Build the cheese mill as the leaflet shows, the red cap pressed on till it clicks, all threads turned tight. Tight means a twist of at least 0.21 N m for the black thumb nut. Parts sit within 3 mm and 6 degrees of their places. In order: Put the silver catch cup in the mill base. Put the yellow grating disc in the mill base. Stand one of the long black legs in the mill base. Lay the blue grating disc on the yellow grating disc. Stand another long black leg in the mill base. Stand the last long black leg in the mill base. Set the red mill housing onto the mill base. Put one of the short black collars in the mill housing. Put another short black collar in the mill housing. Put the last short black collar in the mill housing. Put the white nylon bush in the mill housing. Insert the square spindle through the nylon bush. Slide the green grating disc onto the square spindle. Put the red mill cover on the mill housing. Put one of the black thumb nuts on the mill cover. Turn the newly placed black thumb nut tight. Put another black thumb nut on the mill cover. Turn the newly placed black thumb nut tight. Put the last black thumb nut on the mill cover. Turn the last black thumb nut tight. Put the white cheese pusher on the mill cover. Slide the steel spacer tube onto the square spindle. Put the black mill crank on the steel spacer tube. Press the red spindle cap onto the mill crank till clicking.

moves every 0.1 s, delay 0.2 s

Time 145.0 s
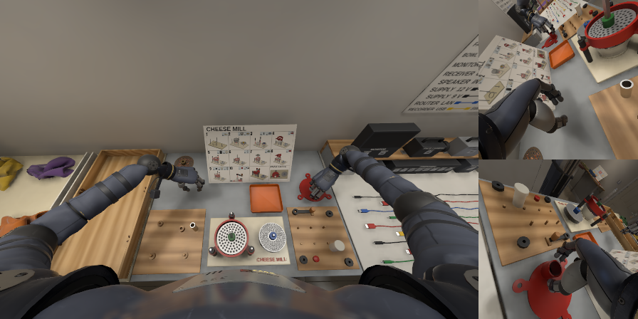C554 R594679333499600500423500436044t515517625i524577626m506576626r490540566l479539559e607595284 L451663330500600500402500481029t515476624i524431625m507431625r490460566l479461560e386598263 E500554

Rt500505500i500495500m500494500
Rt500505500i500494500m500494500
Rt500500499i500494500m500499500
Rt500503499i499499500m500498499
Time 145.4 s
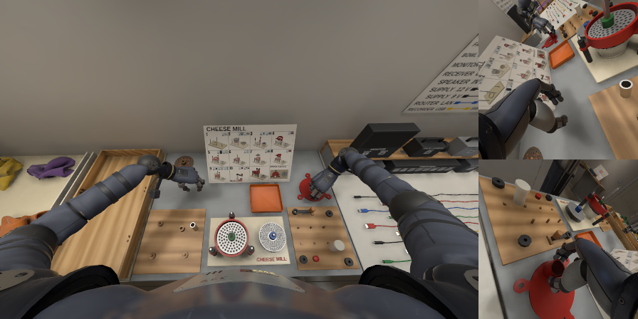C554 R594681333499600500423500436035t515521625i524571626m506571626r490540566l479539559e607595284 L451663330500600500402500481029t515476624i524431625m507431625r490460566l479461560e386598263 E500554

Rt501511498i499497499m500495498r500500499l500500499
Rt502520496i499494498m500492497r500500497l500500497
Rt502517496l501500497
Rr500500497
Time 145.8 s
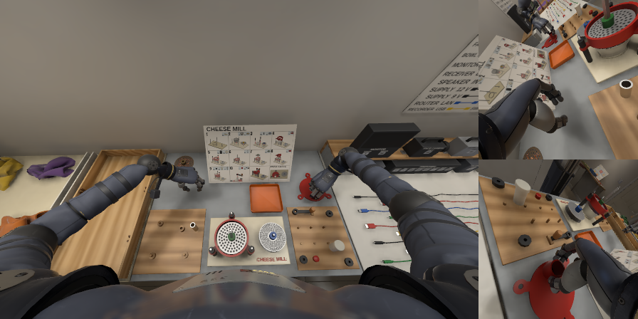C554 R594681333499600500423500436032t515522625i524569626m507570626r490540565l479539558e607595284 L451663330500600500402500481029t515476624i524431625m507431625r490460566l479461560e386598263 E500554

Rm499492497r500500497l501501498
Rl500500498
Rt501515497r500500497l500500498
Rr500500497l500500498
hold
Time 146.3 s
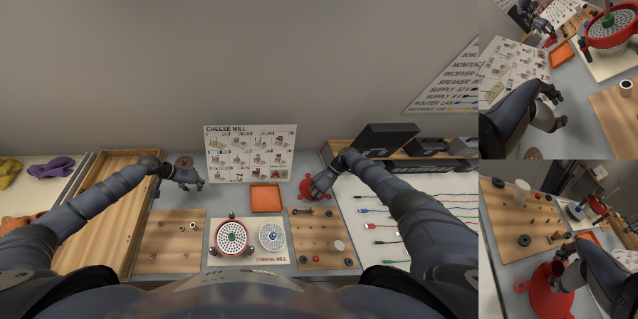C554 R594681333499600500423500436032t515523624i524569625m506570625r490540561l479540555e607595284 L451663330500600500402500481029t515476624i524431625m507431625r490460566l479461560e386598263 E500554

R500497500t500515497r500501498l500501498
R500488500
R501477499
R501465499r500501499l500501499
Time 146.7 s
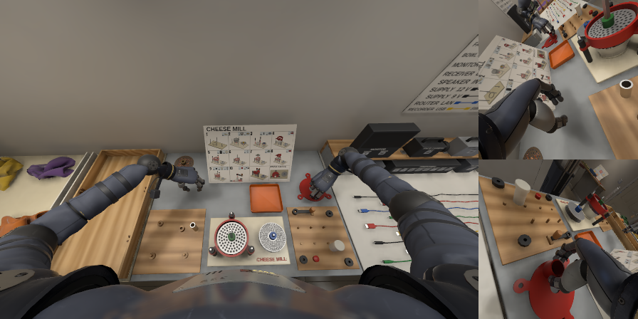C554 R594680333499600500423500436032t515522624i524569625m506569625r490540558l479540552e608595283 L451663330500600500402500481029t515476624i524431625m507431625r490460566l479461560e386598263 E500554

R500460499t501518496i499493498m500491497
R500466500t502520495i499492498r499501499
R500476500t502522495i499491498m500490497r499501499
R500487500
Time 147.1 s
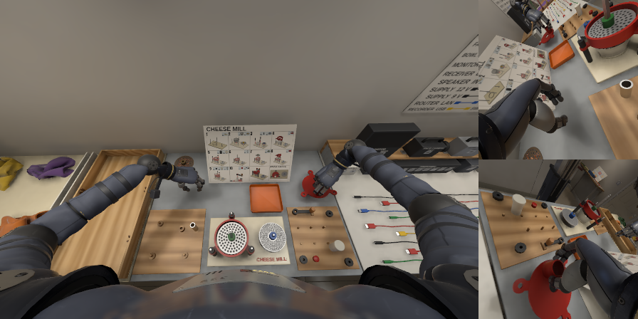C554 R594665333500600501423500436032t514523624i524569625m506569625r490541557l478542551e616589279 L451663330500600500402500481029t515476624i524431625m507431625r490460566l479461560e385598263 E500554

Rr500502499
Rm500489496
hold
B499500500
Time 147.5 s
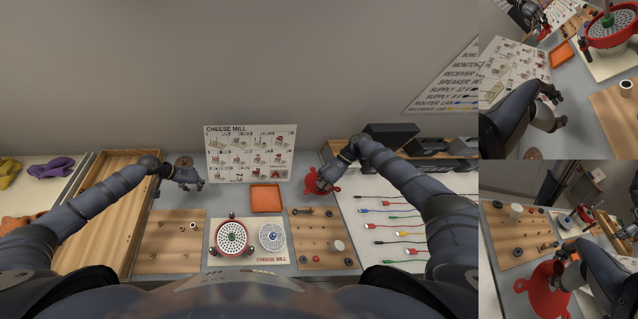C554 R595660333499600500423500436031t514523625i524569625m506570626r490543556l478542551e617588278 L451663330500600500402500481029t515476624i524431625m507431625r490460566l479461560e386598263 E500554

B491500500
B477500501
B463500501
B452500501
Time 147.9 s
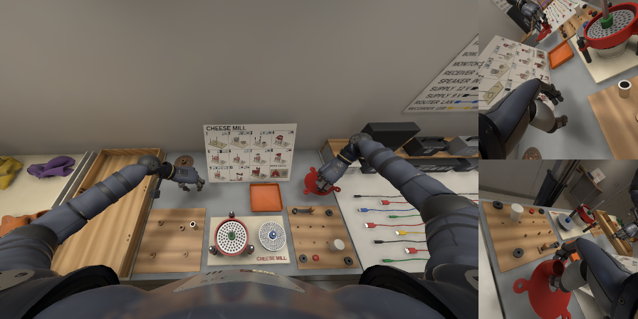C554 R594661332499600500423499436031t514523625i525569625m506570626r490543556l478542551e617588276 L451664329500600499402500481029t515476624i524431625m507431625r490460566l479461560e386598261 E500554

B446500501
B447500501
B454500501
B466500501
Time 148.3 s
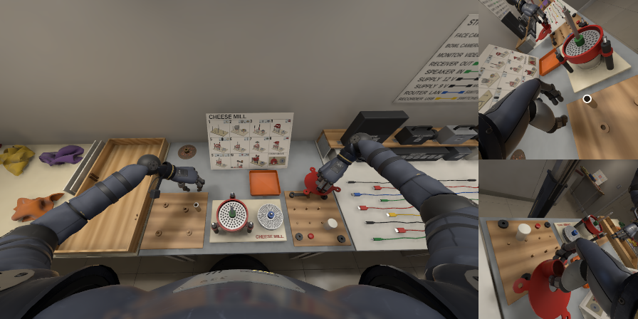C554 R595660334499600501423500436031t514523625i525569625m506570626r490543556l478542551e617588280 L451663331500600501402500481029t515476624i524431625m507431625r490460566l479461560e386598265 E500554

B481500500
hold
Ri498490497
hold
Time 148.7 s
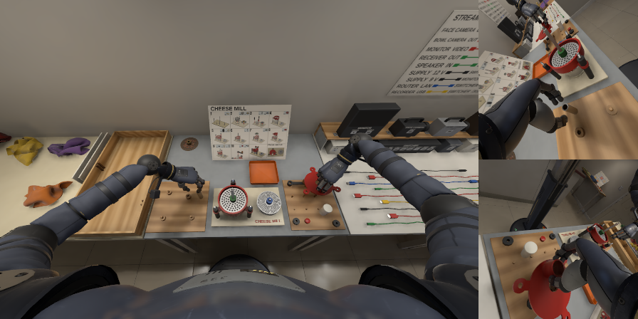C554 R594660334499600501423500436031t514523625i525569625m506570626r490543556l478542551e617588280 L451663330500600501402500481029t515476624i524431625m507431625r490460566l479461560e385598264 E500554

hold
hold
hold
hold
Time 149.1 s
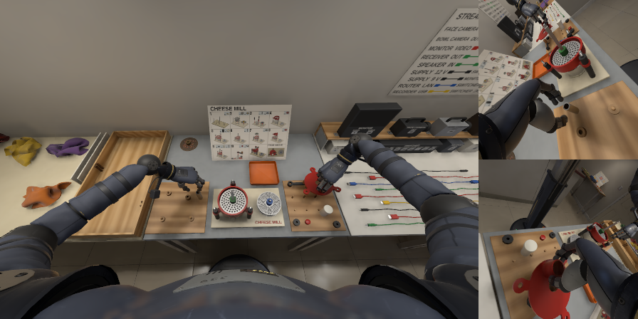C554 R595660333499600500423500436031t514523625i524569625m506570626r490543556l478542551e617588279 L451663330500600500402500481029t515476624i524431625m507431625r490460566l479461560e385598263 E500554

hold
R498490500
R494478498
R485467495
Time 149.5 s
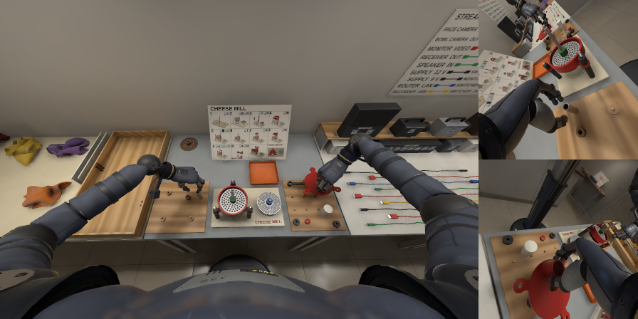C554 R594659333499600500423500436031t514523625i524569625m506570626r490543556l478542551e618588278 L451663330500600500402500481029t515476624i524431625m507431625r490460566l479461560e385598263 E500554

R474462492
R466463491
R461468491
R457472490
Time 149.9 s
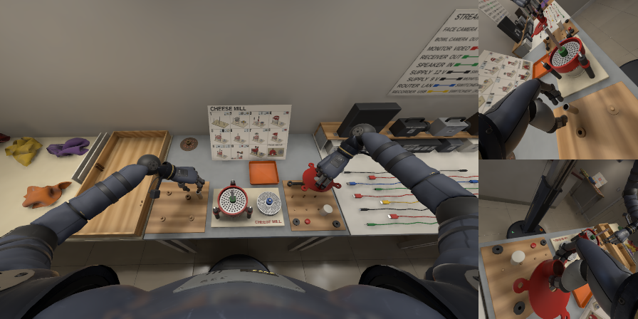C554 R584644330500600501423500436031t514523625i524569625m506570626r490543556l478542551e622584276 L451663330500600500402500481029t515476624i524431625m507431625r490460566l479461560e385598264 E500554

R455475489
R453478488e495501508
R453480488
R452482488
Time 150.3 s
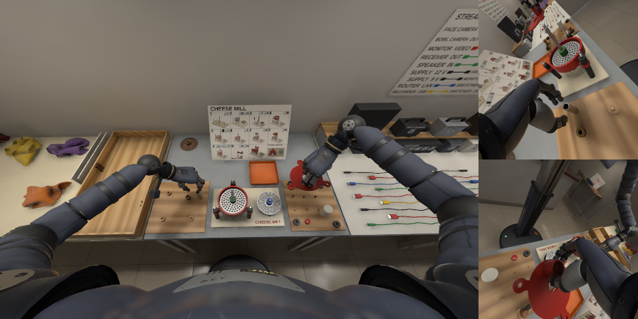C554 R565633325500600501423500436031t514523625i524569625m506570626r490543556l478542551e621584277 L451663330500600500402500481029t515476624i524431625m507431625r490460566l479461560e385598263 E500554

R451483488t503521494i498490498
R451485488
R451487488
R450488487
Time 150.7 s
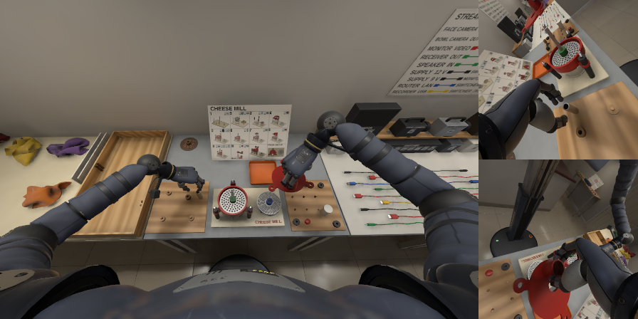C554 R544626320500600501423500436031t515523625i524569625m506570626r490543556l478542551e614587283 L451663330500600500402500481029t515476624i524431625m507431625r490460566l479461560e385598263 E500554

R450489487
R450491487
R450493487
R450496487
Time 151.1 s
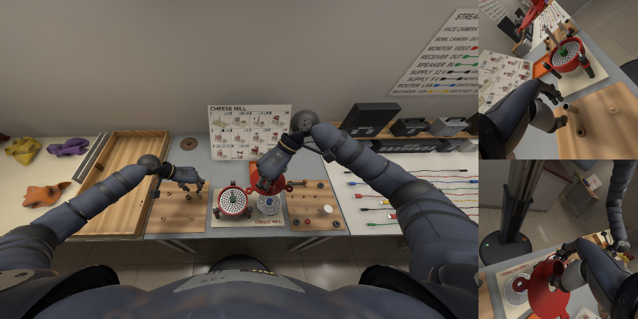C554 R522621314500600500423500436031t515523625i524570625m506570626r490543556l478542551e602591292 L451663330500600500402500481029t515476624i524431625m507431625r490460566l479461560e385598263 E500554

R450500488
R455508489
R464517491
R480526494502501502500e490511495
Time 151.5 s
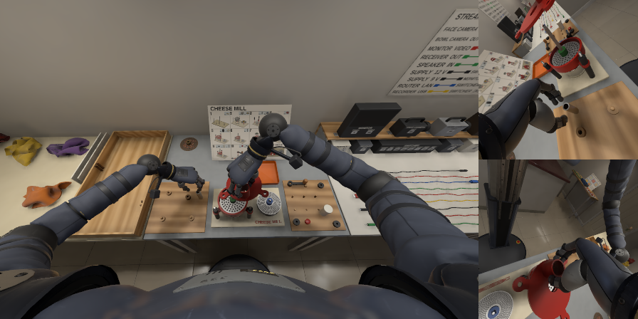C554 R501622309500600500423500436031t515523625i524570625m506570626r490543556l478542551e587595299 L451663330500600500402500481029t515476624i524431625m507431625r490460566l479461560e386598263 E500554

R494531497504501504500e504511488
R502532499505500505500
R503530499505500505500t501521494
R502524499504500503500
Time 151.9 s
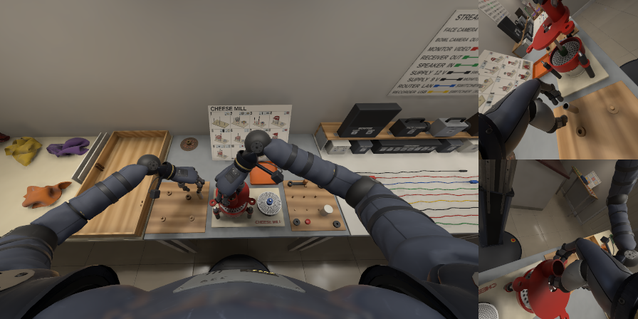C554 R495635308496600504423500436031t516523625i524570625m506570626r490543556l478542551e585601295 L451663330500600500402500481029t515476624i524431625m507431625r490460566l479461560e386598263 E500554

R500517500503500502500
R499509500
hold
hold
